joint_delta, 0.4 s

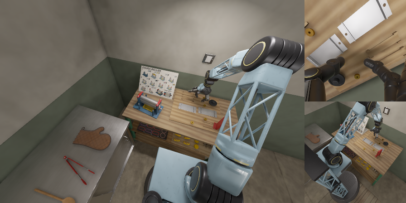R joints 11 45 11 95 -13 39 -42, 779 -31 1003, 3 -3 -100, 66 76 0, 44, tips 0 -37 176, 30 121 161, 0 31 177, -30 124 157. Torso joints 631. Base. Head 17 52. Camera 13 248 1775, 59 17 -79, 29 -96 1

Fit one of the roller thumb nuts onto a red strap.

R612585569422434530219500t500502501i500503496m500502501r500501500 B500500500 E499500
